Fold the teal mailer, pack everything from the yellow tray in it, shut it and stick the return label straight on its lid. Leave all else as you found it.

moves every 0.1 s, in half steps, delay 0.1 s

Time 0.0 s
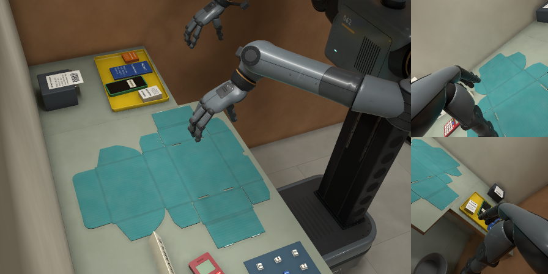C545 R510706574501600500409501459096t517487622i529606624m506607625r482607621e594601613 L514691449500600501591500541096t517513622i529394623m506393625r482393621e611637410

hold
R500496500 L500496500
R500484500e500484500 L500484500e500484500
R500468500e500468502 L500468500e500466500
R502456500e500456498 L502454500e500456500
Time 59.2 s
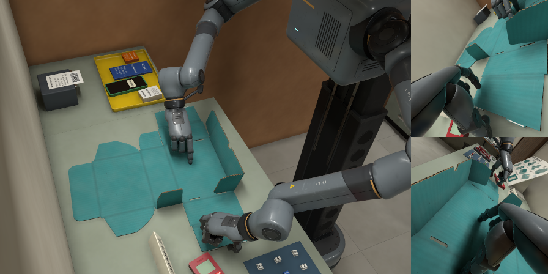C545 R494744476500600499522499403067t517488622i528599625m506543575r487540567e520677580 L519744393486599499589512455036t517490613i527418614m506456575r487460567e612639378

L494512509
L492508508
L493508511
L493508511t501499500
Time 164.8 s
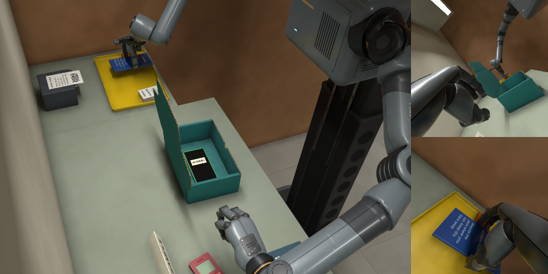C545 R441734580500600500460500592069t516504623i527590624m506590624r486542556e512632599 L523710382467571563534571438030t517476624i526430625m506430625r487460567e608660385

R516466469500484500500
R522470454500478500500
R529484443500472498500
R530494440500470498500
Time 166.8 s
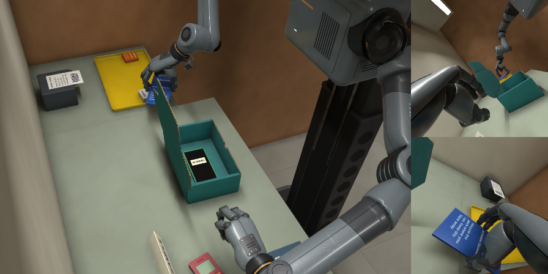C545 R474723526500600500400500506069t516504623i527589624m506590624r486542556e514628601 L523710382467571563534571438030t517476624i526430625m506430625r487460567e608660385

R546482473500464500500
R546484464500466500500
R546488456500470498500
R540492448500478498500
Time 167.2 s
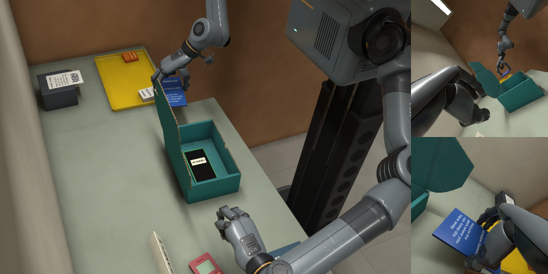C545 R484719520500600501402500479069t516504623i527589624m506590624r486542556e517626604 L523710382467571563534571438030t517476624i526430625m506430625r487460567e608660385

R533496442498486500500
R526500439e463526460
R522500438
R521500435
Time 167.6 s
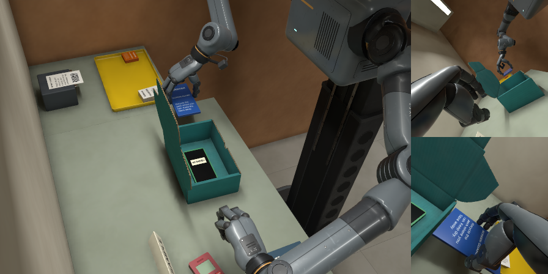C545 R492718508501600500405501468069t516504623i527589624m506590624r486542556e511631598 L523710382467571562534571438030t517476624i526430625m506430625r487460567e608660384

R521502435
R523500436
R523498436
R522498438e474526433
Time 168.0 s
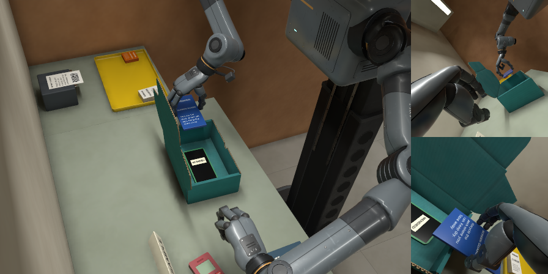C545 R496718493501600500405501468069t516504623i527589624m506590624r486542556e503639586 L523710382467571562534571438030t517476624i526430625m506430625r487460567e608660384

R523498436500498500500e476520434
R521498435
R519498435
R521498435
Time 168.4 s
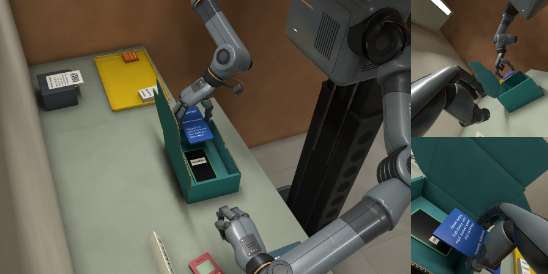C545 R501718479501600501405501467069t516504623i527589624m506590624r486542556e498645571 L523710382467571562534571438030t517476624i526430625m506430625r487460567e608660385

R523500436e493522430
R522508439e497520431
R516522444e501522438
R509546465e508528461
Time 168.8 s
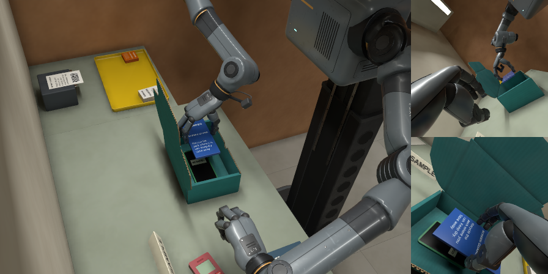C545 R506719465501600501405501467069t516504623i527589624m506590624r486542556e497650556 L523710382467571562534571438030t517476624i526430625m506430625r487460567e608660384

R501566488e511532480
R496574501e513532491
R495570503t502512501i500493501r500501500e514532493
R500550500e512524495
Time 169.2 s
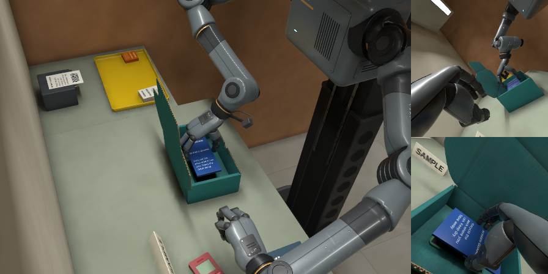C545 R506732460501600501405501467069t516504623i527589624m506590624r486542556e499656550 L523710382467571563534571438030t517476624i526430625m506430625r487460567e608660384

R502528500e507514498
R501520502e504508499
R501518502
R500510502
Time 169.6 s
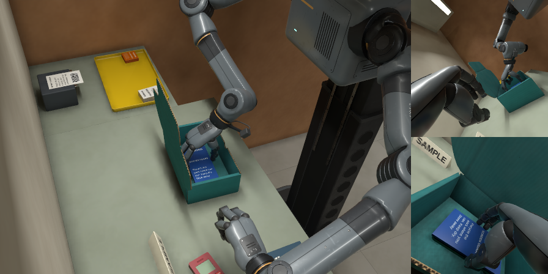C545 R506740461501600501406501467069t517505624i527589625m506590624r486543556e501660549 L523710382467571563534571438030t517476624i526430625m506430625r487460567e608660385

hold
hold
R500500500500500500500
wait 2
Rt500512500
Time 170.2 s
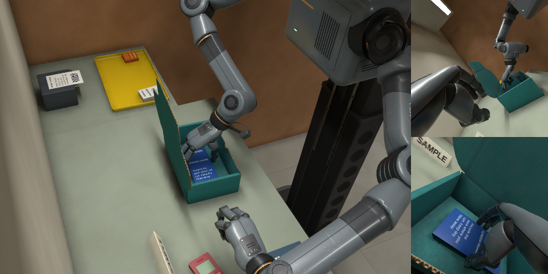C545 R506741461500600500406500467069t517504624i527589625m506590624r486543556e501660549 L523710382467571563534571438030t517476624i526430625m506430625r487460567e608660385

R500500500
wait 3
Rt500511500
R500502500t500505500i500497500m500498500
R500506502t500499500i500501500m500501500
hold
Rt500499500i500502500m500502500
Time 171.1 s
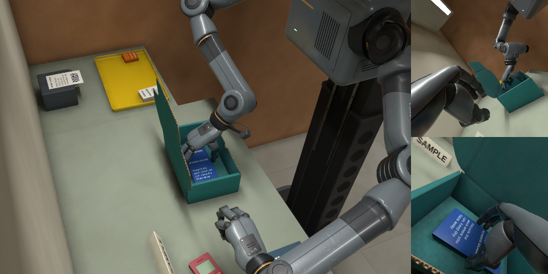C545 R506741461500600500406500467071t517503624i528590625m506590624r486543556e501661549 L523710382467571563534571438030t517476624i526430625m506430625r487460567e608660385

Rt500499500i500502500m500502500
R500502500t500497500i500503500m500503500
Rt500493500i501505500m500506500r500498504
Rt500494500r500499505
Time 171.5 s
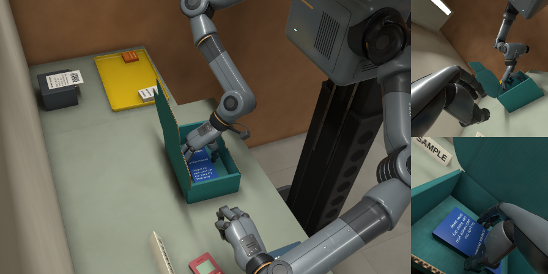C545 R506742461500600500406501467076t517500624i528593625m506593624r486543556e501661549 L523710382467571563534571438030t517476624i526430625m506430625r487460567e608660385

Rt500497500i500503500r500499505
Ri500502500r500499506
hold
Rr500499504
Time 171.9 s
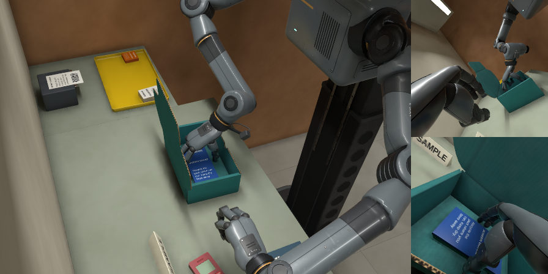C545 R506742461500600500406500467085t517496624i528598625m506598624r487541563e501661549 L523710382467571563534571438030t517476624i526430625m506430625r487460567e608660385

R500498500
hold
R500496500r500500501
R502496500
R502492500
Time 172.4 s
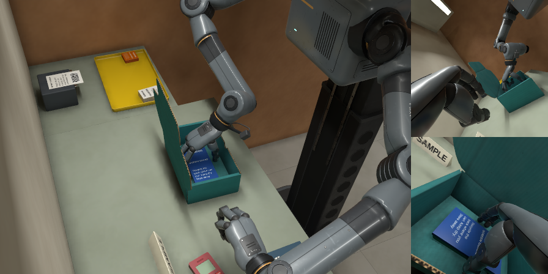C545 R506741461500600500406500467085t517496624i528598625m506598624r487541566e501661549 L523710382467571563534571438030t517476624i526430625m506430625r487460567e608660385

R500486500
R502468500
R504444499
R505424503e484464506
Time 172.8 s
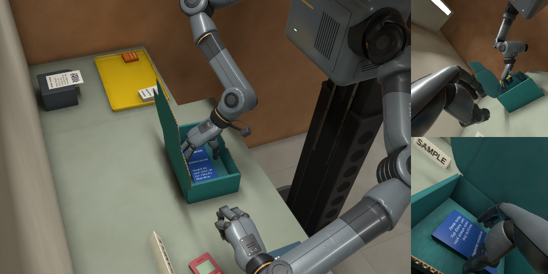C545 R507737461500600500406501467085t517496624i528598625m506598624r487541567e501659550 L523710382467571563534571438030t517476624i526430625m506430625r487460567e608660385

R503412511e482456514
R493428535e488460540
R481460567e496464573
R471486590e503462594
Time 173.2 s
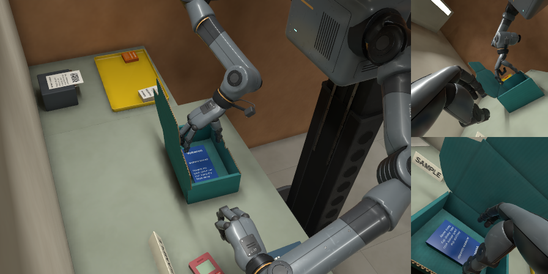C545 R507721464500600500406500467085t517496624i528598625m506598624r487541567e497651555 L523710382467571563534571438030t517476624i526430625m506430625r487460567e608660385

R467498599e514464599
R467502599e522460601
R469502595
R468502593
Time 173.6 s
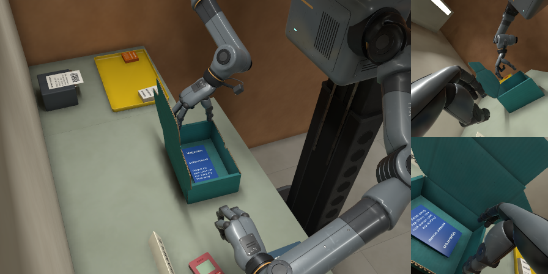C545 R500719485500600500406500467085t517496624i528598625m506598624r487541567e500643576 L522710382467571563534571438030t517476624i526430625m506430625r487460567e608660385

R468502595
R467500597
R467500597e552442573
R463502596
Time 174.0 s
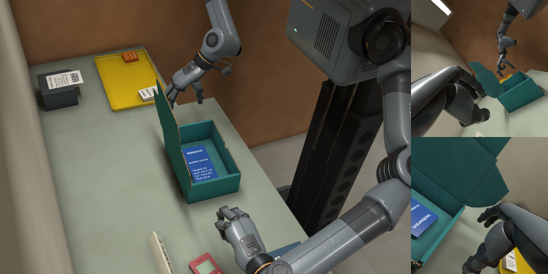C545 R492719505500600500406500467085t517496624i528598625m506598624r487541567e510633596 L523710382467571563534571438030t517476624i526430625m506430625r487460567e608660385

R456504592500498500500
R449508588502494499500
R442510582500490498500t500499500
R433510576500488500500
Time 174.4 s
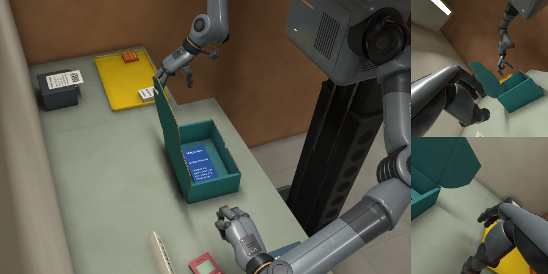C545 R483720525501600501406501465085t517496624i528598625m506598624r487541567e522622608 L523710382467571563534571438030t517476624i526430625m506430625r487460567e608660385

R427512568500486500500
R430522556500486500500
R439538544500488500500
R460534527
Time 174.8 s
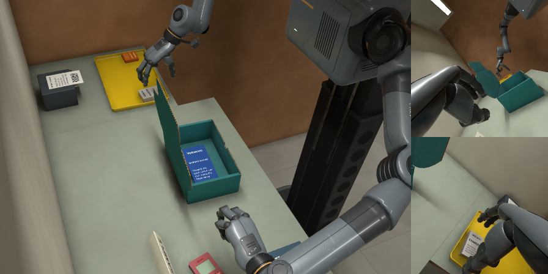C545 R468723540501600501411501455086t517495624i528598625m506598624r487541567e526618610 L523710382467571563534571438030t517476624i526430625m506430625r487460567e608660385

R482516512500498502500
hold
hold
hold
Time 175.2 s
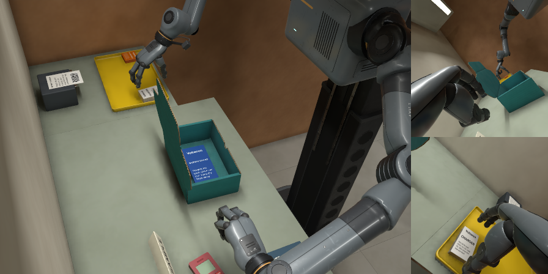C545 R462728544500600501412501452086t517495624i528598625m506598624r487541567e525621610 L522710382467571562534571438030t517476624i526430625m506430625r487460567e608660385

hold
R491528494t500502500i500497500m500497501
R486552490499500498500i500499500m500498500
R490554491t500508501i500497500m500495500r500500498e475538483
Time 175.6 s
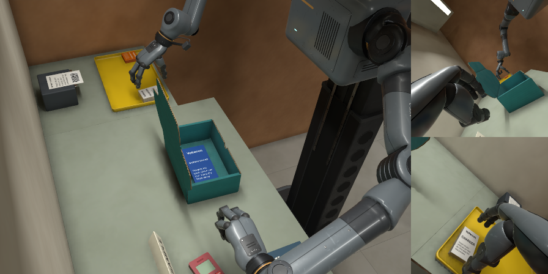C545 R462730543500600501412501453085t517495624i528597625m506597624r487541567e523623609 L523710382467571563534571438030t517476624i526430625m506430625r487460567e608660385

R495540497t500502500m500499500r500499500e483526487
R498526500t500504500i500497500m500497500
R502520500t500498499i500499500m500501500r500500501
R500518500t500502500i500499500m500497500
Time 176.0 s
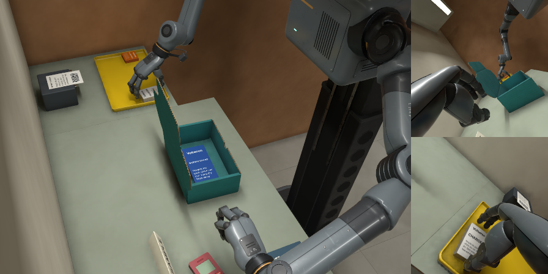C545 R461740542501600500412501452078t517500624i528594625m506594625r487540566e520629606 L522710382467571563534571438030t517476624i526430625m506430625r487460567e608660385

R500518502t500499500i500501500m500501500
Rt500499500
R500504500
R500500500
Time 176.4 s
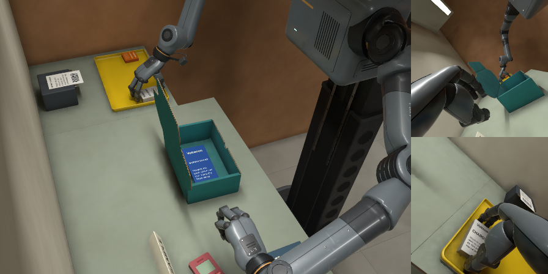C545 R461743542501600500412501452078t517500624i528594625m506593625r487540567e519632606 L522710382467571563534571438030t517476624i526430625m506430625r487460567e608660385

Rt500501500i500498500m500497500
Rt500503500i500496500m500495500
Rm500495500
Rt500503500i500496500m500495500
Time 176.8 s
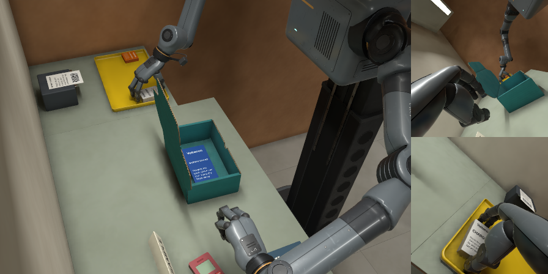C545 R461743542501600500412501452075t517500624i528593625m506592625r487540567e519632606 L523710382467571563534571438030t517476624i526430625m506430625r487460567e608660385

Rt500503500i500496500m500497500
Rt500499500i500501500m500499500
Rt500506500i500499500m500497500r500500499
Rt500514500i500495500m500494499r500500497
Rt501519500i499492500m500491499
R501498502r500500497
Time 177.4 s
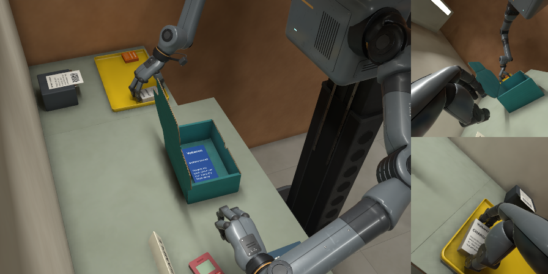C545 R460743542501600500412501452068t517504624i527589625m506588624r487540565e519632606 L523710382467571563534571438030t517476624i526430625m506430625r487460567e608660385

Rt501518499i499490500m500488499r500500497
Rr500500497
Rr500500497
Ri499492500r500500497
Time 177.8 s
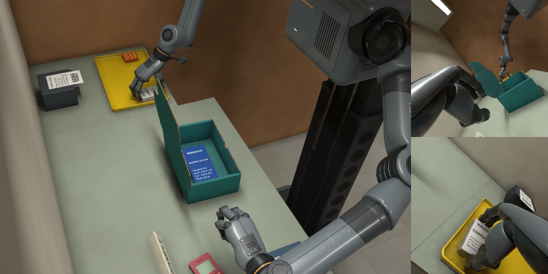C545 R461743543501600500412501452067t517504624i527588625m506587625r487540561e519632606 L523710382467571563534571438030t517476624i526430625m506430625r487460567e608660385

hold
Rt501519500r500501497
hold
hold
hold
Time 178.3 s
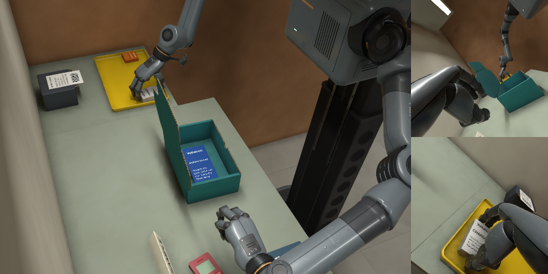C545 R461743543501600500412501452067t517504624i527587625m506587625r487541557e519632606 L523710382467571563534571438030t517476624i526430625m506430625r487460567e608660385

Rr500501499
hold
R500498498
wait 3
R500492502
R500486500
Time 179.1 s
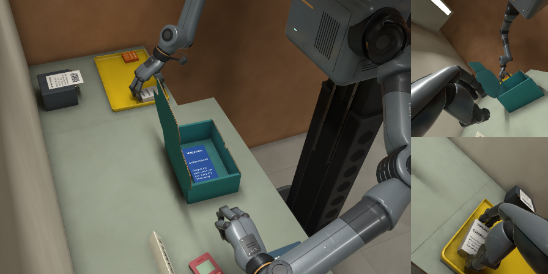C545 R461743542501600500412501452067t517504624i527587625m506587625r486542556e519632606 L523710382467571563534571438030t517476624i526430625m506430625r487460567e608660385

R500482500
R500480500
R500468500
R500454498
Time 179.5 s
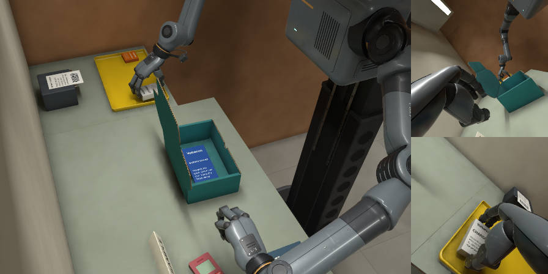C545 R461739542501600500412501452067t517504624i527587625m506587625r486542556e520629607 L523710382467571563534571438030t517476624i526430625m506430625r487460567e608660385

R507446481500504500500
R516446461500508500500
R534456440500512500500
R552466427502514500500
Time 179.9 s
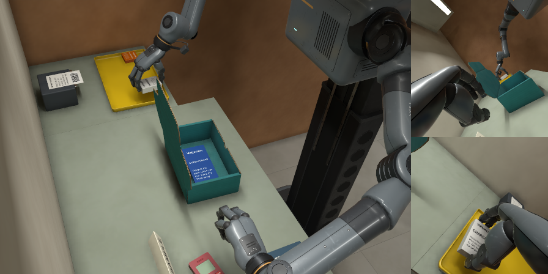C545 R462728538501600500411501455067t517504624i527587625m506587625r486542556e521622607 L523710382467571563534571438030t517476624i526430625m506430625r487460567e608660385

R569470431502514500500
R580468444500512500500e492498492
R584468447500508500500
R577468439500506500500
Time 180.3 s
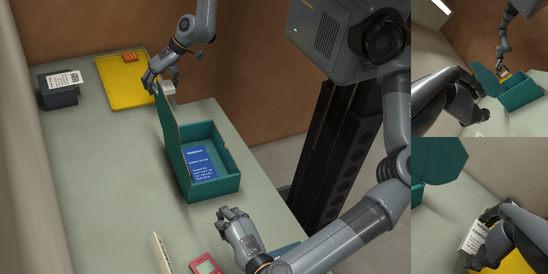C545 R476721524501600500406501465067t517504624i527587625m506587625r486542556e519622606 L522710382467571563534571438030t517476624i526430625m506430625r487460567e608660385

R564480426
R552490410
R542498401500500498500e436548426
R534500397e436544411
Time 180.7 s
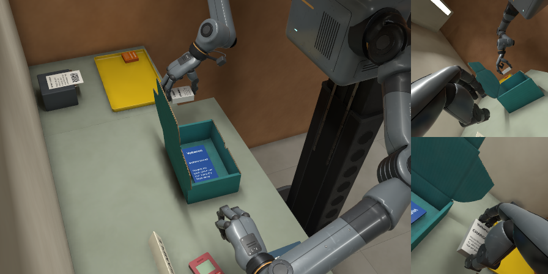C545 R491716508501600500406501467067t517504624i527587625m506587625r486542556e512629599 L523709382467571562534571438030t517476624i526430625m506430625r487460567e608660384

R532498399
R533498403
R533498403
R532498401e473536396
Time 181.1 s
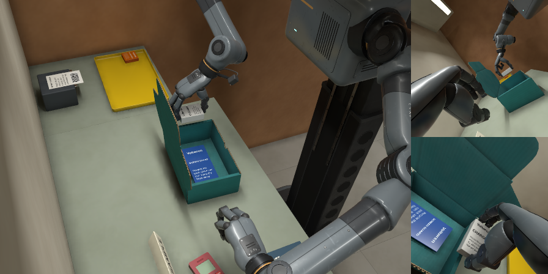C545 R498717487501600501405502468067t517504624i527587625m506587625r486542556e500639579 L522710382467571562534571438030t517476624i526430625m506430625r487460567e608660385

R533498401e480526392
R533498401e490526394
R531504405e500528401
R526514414e508528411
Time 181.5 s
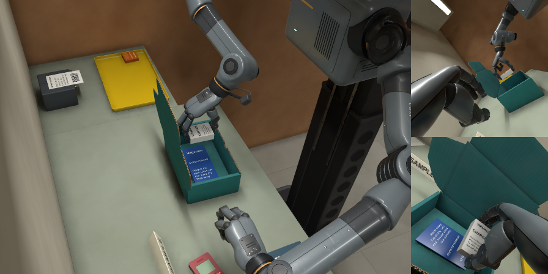C545 R506716465501600501405502468067t517504624i527587625m506587625r486542556e496646555 L522710382467571562534571438030t517476624i526430625m506430625r487460567e608660384

R516540446e512530443
R503564480e513530474
R497574497
R498568501
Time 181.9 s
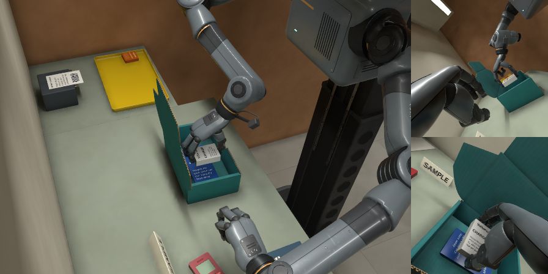C545 R509725452501600501405502468067t517504624i527587625m506587625r486542556e498653541 L523710382467571563534571438030t517476624i526430625m506430625r487460567e608660385

R500548502
R500528500
R500518500
R500516502
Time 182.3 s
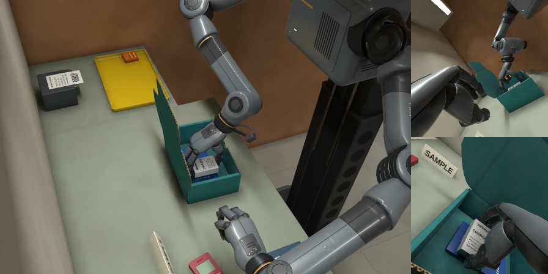C545 R509736452501600501405501467067t517504624i527587625m506587625r486542556e501658541 L523710382467571563534571438030t517476624i526430625m506430625r487460567e608660385

hold
R500502502
hold
hold
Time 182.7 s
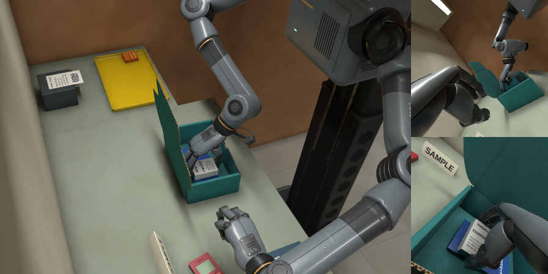C545 R509738452501600500405501467067t517504624i527587625m506587625r486542556e501659541 L523710382467571563534571438030t517476624i526430625m506430625r487460567e608660385

R502502500
R502504500
R500506500
R500506498
R502506499
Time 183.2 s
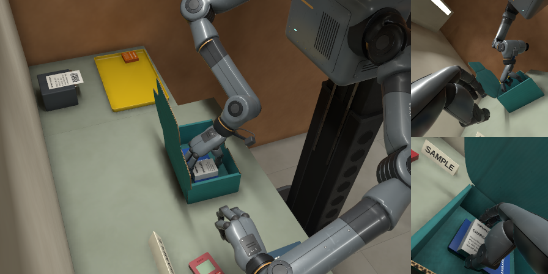C545 R509739452501600500405501467067t517504624i527587625m506587625r486542556e501660540 L523710382467571563534571438030t517476624i526430625m506430625r487460567e608660385

R500500500
hold
R500500500
hold
